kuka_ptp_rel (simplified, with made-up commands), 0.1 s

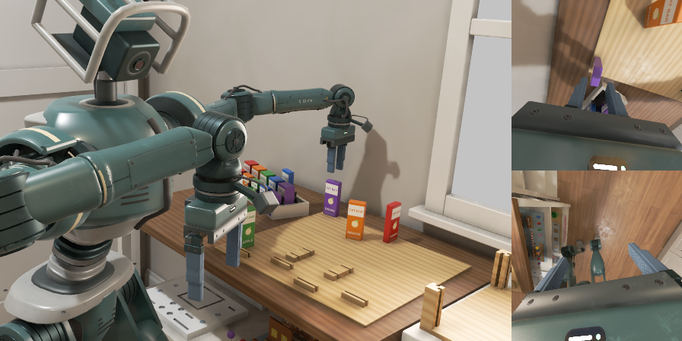R joints 112 54 -91 121 -70 98 -112, 364 -202 243, 0 0 -100, 0 -100 0, 110. L joints 72 93 -66 60 -92 96 -51, 291 721 159, 0 0 -100, -31 -95 0, 35. Torso joints 397. Base. Camera 716 -920 647, -36 88 -29, 92 39 4

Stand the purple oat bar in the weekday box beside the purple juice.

L: PTP_REL {A1 -0.62, A2 -0.01, A3 -0.71, A4 -0.10, A5 0.70, A6 -1.13, A7 0.23}
